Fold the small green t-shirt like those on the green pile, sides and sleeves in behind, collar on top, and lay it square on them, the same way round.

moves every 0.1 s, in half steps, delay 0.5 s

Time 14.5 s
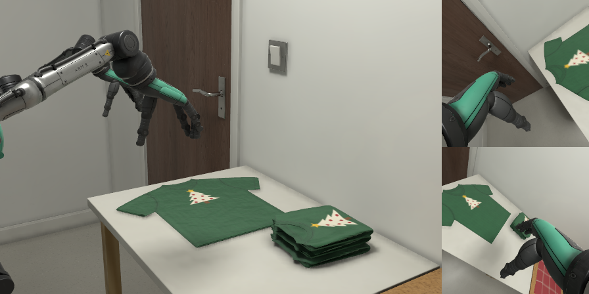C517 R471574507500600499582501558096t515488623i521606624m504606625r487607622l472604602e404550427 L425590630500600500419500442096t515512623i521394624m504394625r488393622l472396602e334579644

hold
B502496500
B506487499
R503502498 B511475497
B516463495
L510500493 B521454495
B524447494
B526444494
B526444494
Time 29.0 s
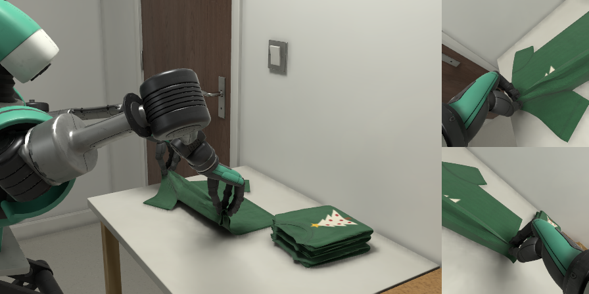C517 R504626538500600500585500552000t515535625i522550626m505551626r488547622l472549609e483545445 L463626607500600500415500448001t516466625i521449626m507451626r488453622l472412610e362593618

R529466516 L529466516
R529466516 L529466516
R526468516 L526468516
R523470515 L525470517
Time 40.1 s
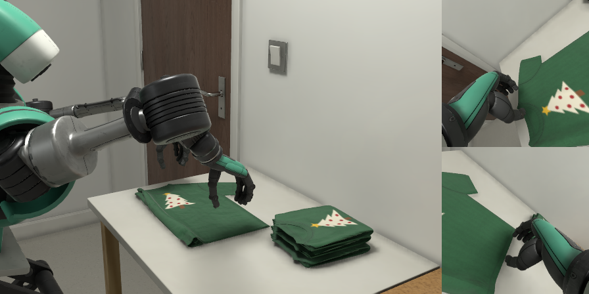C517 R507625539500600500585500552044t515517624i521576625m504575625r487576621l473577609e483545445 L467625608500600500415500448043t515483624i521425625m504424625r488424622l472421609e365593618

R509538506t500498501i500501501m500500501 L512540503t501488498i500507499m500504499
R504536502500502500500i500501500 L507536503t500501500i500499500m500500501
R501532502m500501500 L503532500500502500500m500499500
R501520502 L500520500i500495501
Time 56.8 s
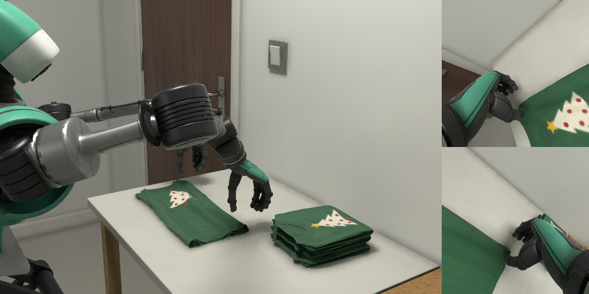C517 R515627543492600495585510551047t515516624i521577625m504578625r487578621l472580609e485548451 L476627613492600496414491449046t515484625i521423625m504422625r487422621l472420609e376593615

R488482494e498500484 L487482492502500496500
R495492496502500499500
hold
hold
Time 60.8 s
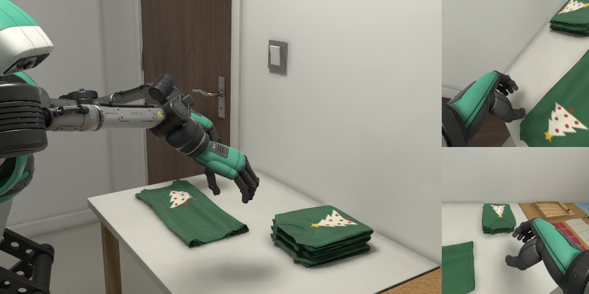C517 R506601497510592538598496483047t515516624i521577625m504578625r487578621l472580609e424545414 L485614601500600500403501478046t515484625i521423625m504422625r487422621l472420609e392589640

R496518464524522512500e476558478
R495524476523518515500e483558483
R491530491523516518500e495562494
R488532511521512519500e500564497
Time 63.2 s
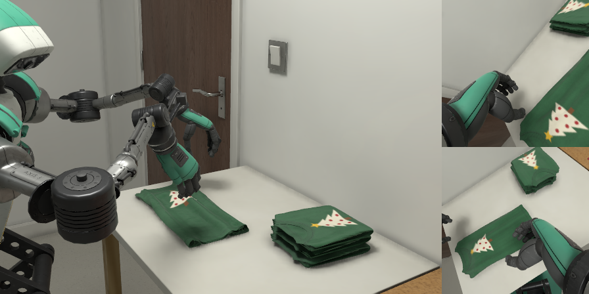C517 R472611543473573563584549478047t515516624i521577625m504578625r487578621l472580609e451575437 L485614601501600500403501478046t515484625i521423625m504422625r487422621l472420609e392590639

R502504486474500482500e499440536
R507502483475500483500e495442531
R510498480475500483500e492448530
R512498479478502484500e491454529
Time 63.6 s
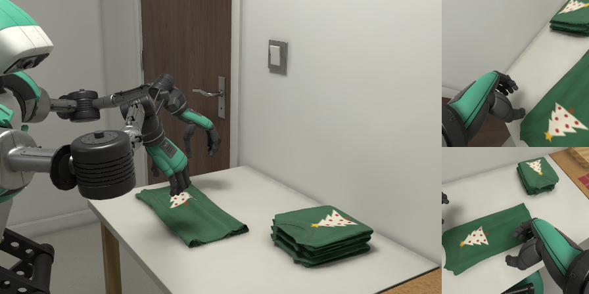C517 R466615545479589541591533475047t515516624i521577625m504578625r487578621l472580609e454562447 L485614601500600500403501478046t515484625i521423625m504422625r487422621l472420609e392590639

R513496481482504486500e490460524
R514494482485504486500e490464517
R512494482486504488500e492472516
R509496486489502491500e493480515
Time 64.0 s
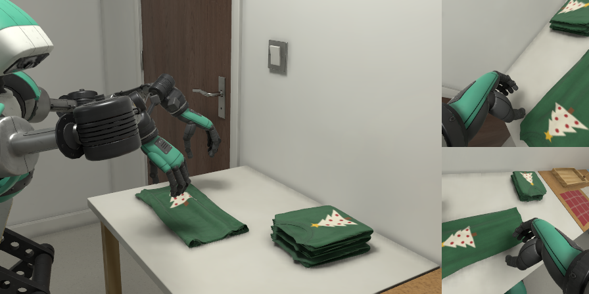C517 R468615542490596525594517471047t515516624i521577625m504578625r487578621l472580609e453550454 L485613601501600500403501478046t515484625i521423625m504422625r487422621l472420609e392589639

R507494490493502493500e494484509
R505496494495502496500e496490505
R502498496e498496504
R500500497499500498500
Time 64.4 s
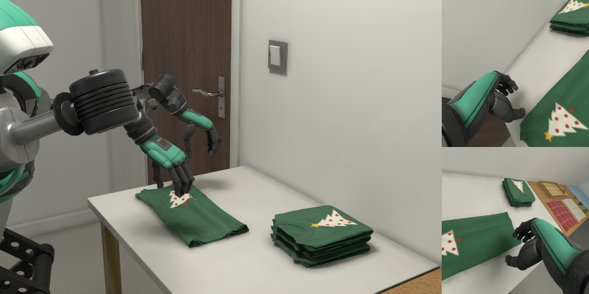C517 R471615537501599513594503467047t515516624i521577625m504578625r487578621l472580609e451542458 L485614601501600500403501478046t515484625i521423625m504422625r487422621l472420609e392590639

hold
R500498500
hold
L500500497500504500500
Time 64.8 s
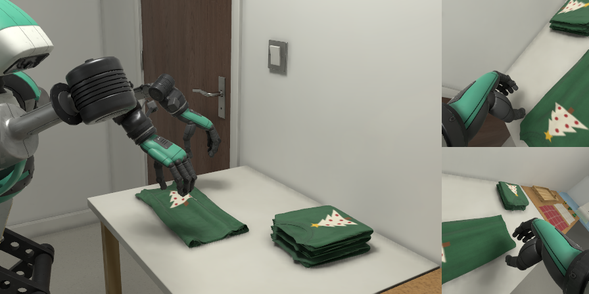C517 R473614535506600507594497466047t515516624i521577625m504578625r487578621l472580609e451540459 L485614601500600500403500478046t515484625i521423625m504422625r487422621l472420609e392590639

L505500494500510500500
L507500490498514501500
L506500488498518501500
R498500501 L508502487497522500500
R497500502 L509504486497524500500
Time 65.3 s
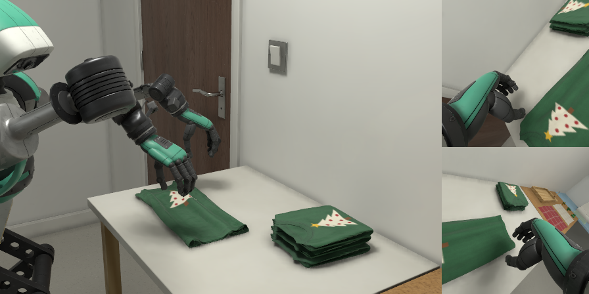C517 R473614535506600507594496466047t515516624i521577625m504578625r488578621l472580609e450540459 L485614601501600500402501478046t515484625i521423625m504422625r487422621l472420609e392590639

R497500502500502500500 L509504486497526500500
R495502504 L509504486498528501500
R494502505500502500500 L510506483498530501500
R495502506500502500500 L509506481497530500500
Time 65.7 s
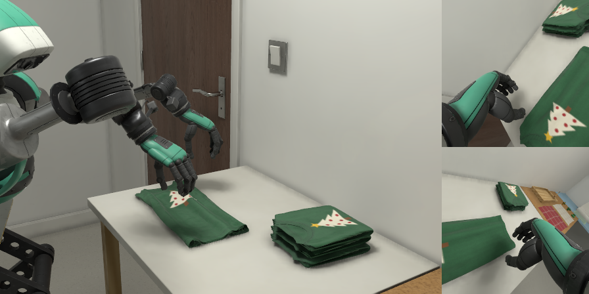C517 R473614535506600507594496466047t515516624i521577625m504578625r487578621l472580609e450540459 L487614598500600499401500489046t515484625i521423625m504422625r487422621l472420609e393590639

R493502507500502500500 L509508481497532500500
R491504511500504500500 L509508481496534501500
R489506513500504500500 L507510483496534501500
R488506514502506499500 L507510483497534500500e513500491
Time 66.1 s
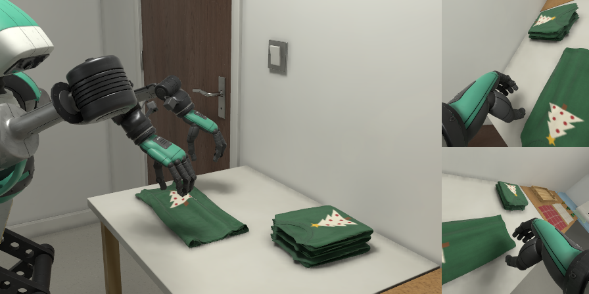C517 R472614535506600507594496465047t515516624i521577625m504578625r487578621l472580609e451540461 L489615595499600498400499510046t515484625i521423625m504422625r487422621l472420609e394591638

R486506515502506499500 L506512481498536501500
R486508518500506500500 L503512480497536502500
R485510521500508500500 L503516483496536501500
R486512522502508499500 L503518483497536500500
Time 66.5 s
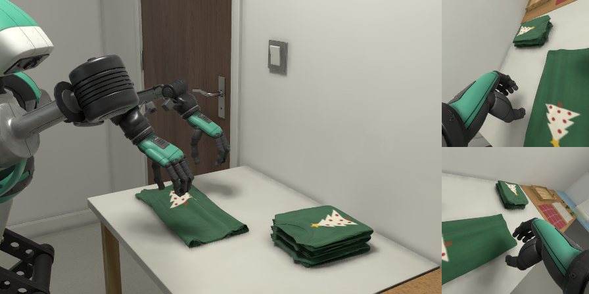C517 R470615538507600507593496462047t515516624i521577625m504578625r487578621l472580609e451540464 L491617591497600495407499537046t515484625i521423625m504422625r487422621l472420609e397592636

R486516525503508500500 L502518482497536500500
R487516527501510502500 L500516483498534501500
R486518528500510500500e498506548 L498518484497534502500
R486520528502510499500 L498518487496534501500
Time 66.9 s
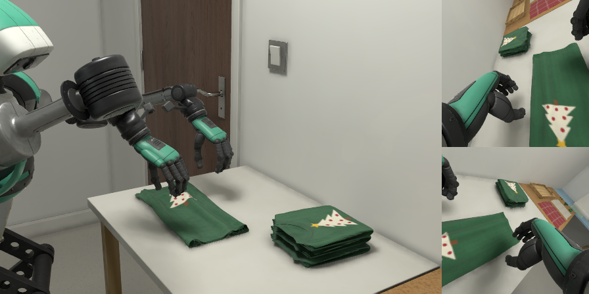C517 R468617541507599507591496458047t515516624i521577625m504578625r487578621l472580609e452541470 L492620587495600494418499557046t515484625i521423625m504422625r487422621l472420609e400593633

R488520528502510499500 L496518488497532500500
R490522530500510500500 L495520486498530501500
R492522530502510499500 L497518485498528501500
R494524529502510499500 L496518488498526501500
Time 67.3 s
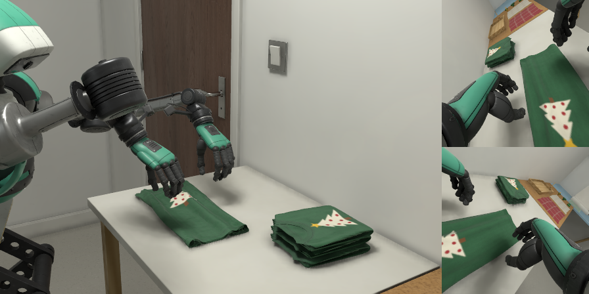C517 R465620547508599507588497452047t515516624i521577625m504578625r487578621l472580609e453543479 L492624583493600494436500577046t515484625i521423625m504422625r487422621l472420609e405595628

R494524526502510499500 L496516491498524501500
R494524526502510499500 L496514491498524501500
R496522525500508500500 L494514492498522501500
R498522524500508500500 L494514492500518500500
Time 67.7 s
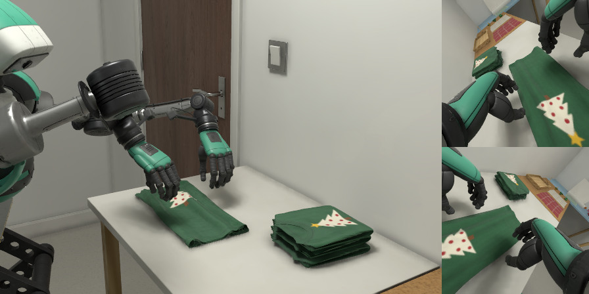C517 R463626554509599507583496445047t515516624i521577625m504578625r487578621l472580609e452546488 L492628580491599494458502591046t515484625i521423625m504422625r487422621l472420609e409596623

R500516517502506499500 L495510494499512498500
R501508509e502516506 L498504497500506500500
L499500498500502500500
L500498500
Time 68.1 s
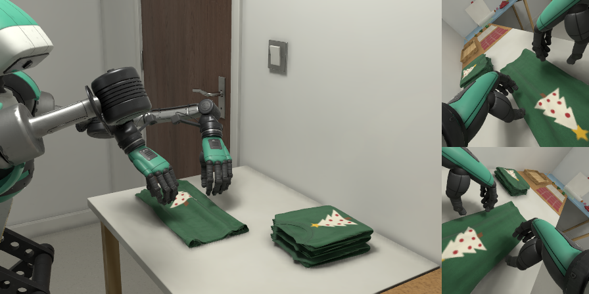C517 R462630559510599507579496439047t515516624i521577625m504578625r488578621l472580609e451551496 L491631578489599494473503596046t515484625i521423625m504422625r487422621l472420609e412596619

hold
R497502500 L500502500
R498508501500504500500e502514503 L500506500500498500500
R500514500500506500500e506524501 L500512500500498503500
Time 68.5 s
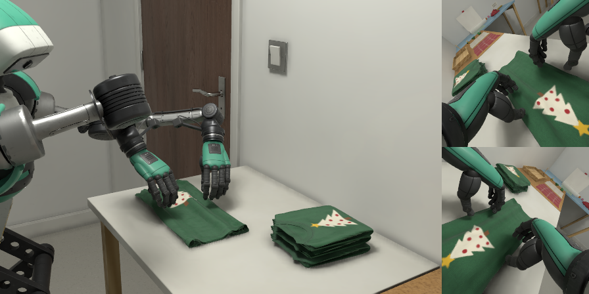C517 R462633562511599507577496437047t515516624i521577625m504578625r488578621l472580609e451555498 L490633577489599494481503598046t515484625i521423625m504422625r487422621l472420609e413596618

R503516500502508499500e506528501 L500516500500496503500
R503518500502508499500e506528498 L500518500
R500520500502508499500e504530502 L500518500500496500500
R498520501502508499500e504532502 L500518500500494500500
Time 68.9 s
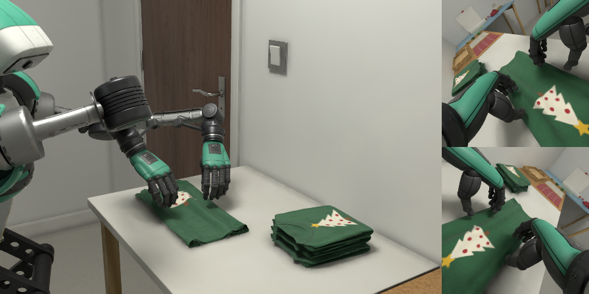C517 R462634562511599507577496436047t515516624i521577625m504578625r487578621l472580609e452556498 L490634577489599494480504598046t515484625i521423625m504422625r487422621l472420609e413597618

R501514502502506499500e502526503 L500514500
R500512500500504500500e503524500 L498512501500498503500
R500508500e502520499 L500508500
R500508500e502518499 L499506498500500500500
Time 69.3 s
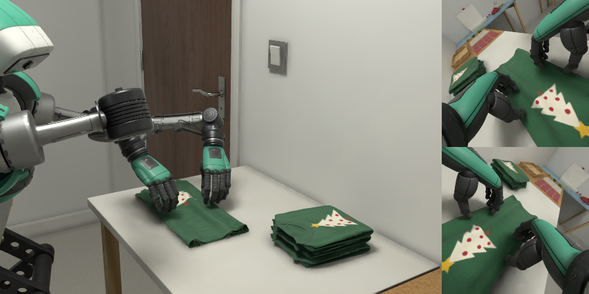C517 R462638562512599507573496432047t515516624i521577625m504578625r487578621l472580609e453562499 L490638578488599494478504597046t515484625i521423625m504422625r487422621l472420609e413598617

R500506500e504520495 L499506498
R500506500e502518496 L500506500
Rt500501500 L500506500
Li501500500m501500500
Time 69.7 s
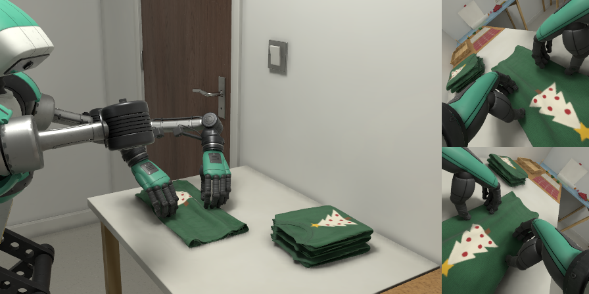C517 R462641562512599507571496429047t515516624i521577625m504578625r487578621l472580609e453567499 L490640578487599493476504597046t515484625i521423625m504422625r487422621l472420609e412599617

Rm500500501 Lt500500499
hold
Rt500505500i500495500m500496500r500495500l500496500 Lt500495500i500505500m500505500r500505500l500506500
R500506500m500495500 Lt500496500
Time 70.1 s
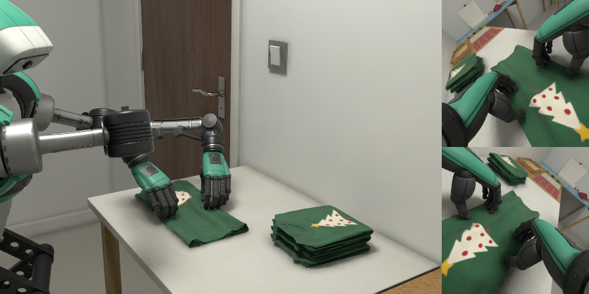C517 R462641562512599507570496429047t515516624i521577625m504578625r488578621l472580609e453570498 L490641578487599493476503597046t515484625i521423625m504422625r487422621l472420609e412599617

Ri500495500m500495500r500495500l500496500 L500506500t500496500i500505500r500505500l500505500
Rt499504500i500495500m500495500r500495500l500496500 Lt500496500i500505500m500504500r500505500l500505500
Rt499504500i500495500m500496500r500495500l500496500 Li500505500m500504500r500505500l500505500
R502506499t499504500i500495500m500496500r500495500l500496500 Lt500496500i500505500m500504500r500505500l500505500
Rt500505500i500495500m500496501r500495500l500495500 Lt499496500i500505500m500504500r500505500l500505500
